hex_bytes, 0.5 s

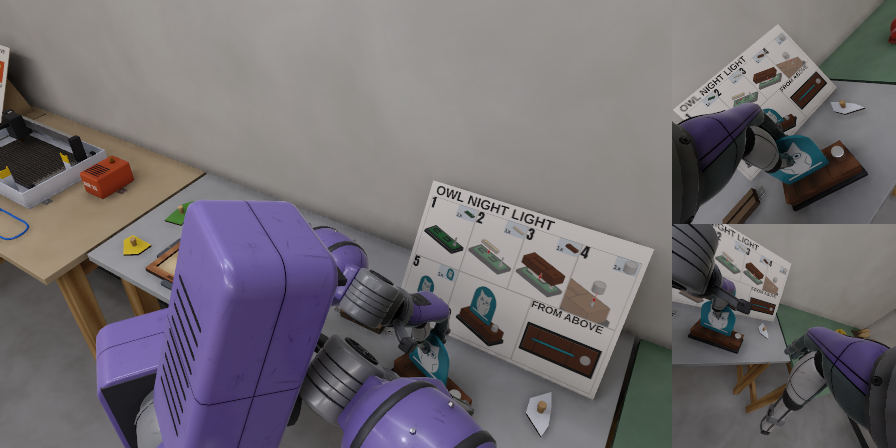R 86 648 372, 0 100 0, 94 0 35, 96, tips 15 -12 123, 21 106 124, 4 106 125, -13 107 122. L 148 760 610, 10 99 5, -80 11 -58, 3, tips 15 -38 125, 24 -56 126, 7 -57 125, -10 -44 56. Base. Camera 892, -2 62 78, 100 2 0

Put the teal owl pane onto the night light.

8008008008008008000008008008008008008008008008008008008008067DD720800800800C147FF88D7FE8027967FE80379680080081D855800800800
